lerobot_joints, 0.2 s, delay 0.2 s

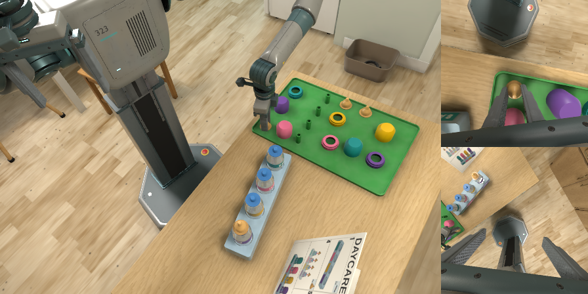R joints 135 49 -84 128 -42 100 -64, 338 -216 545, 0 0 -100, -50 -87 0, 128. L joints 63 58 -101 131 56 -76 -68, 385 276 20, 0 0 -100, -55 84 0, 29. Torso joints 856. Base. Camera 946 -227 998, -51 26 -82, 63 76 -14
{"right_j1.pos": 134.5, "right_j2.pos": 48.9, "right_j3.pos": -84.2, "right_j4.pos": 128.1, "right_j5.pos": -42.2, "right_j6.pos": 100.5, "right_j7.pos": -64.5, "right_grip.pos": 100, "left_j1.pos": 63.4, "left_j2.pos": 58.1, "left_j3.pos": -100.9, "left_j4.pos": 131.4, "left_j5.pos": 56.1, "left_j6.pos": -75.6, "left_j7.pos": -67.7, "left_grip.pos": 23, "t1.pos": 855.7, "forward.pos": 0.0, "left.pos": 0.0, "turn_left.pos": 0.0}

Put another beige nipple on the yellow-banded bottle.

{"right_j1.pos": 134.5, "right_j2.pos": 48.9, "right_j3.pos": -84.2, "right_j4.pos": 128.1, "right_j5.pos": -42.2, "right_j6.pos": 100.5, "right_j7.pos": -64.5, "right_grip.pos": 100, "left_j1.pos": 63.4, "left_j2.pos": 57.9, "left_j3.pos": -100.9, "left_j4.pos": 131.3, "left_j5.pos": 56.2, "left_j6.pos": -75.6, "left_j7.pos": -67.7, "left_grip.pos": 21, "t1.pos": 855.7, "forward.pos": 0.1, "left.pos": -0.1, "turn_left.pos": 0.0}
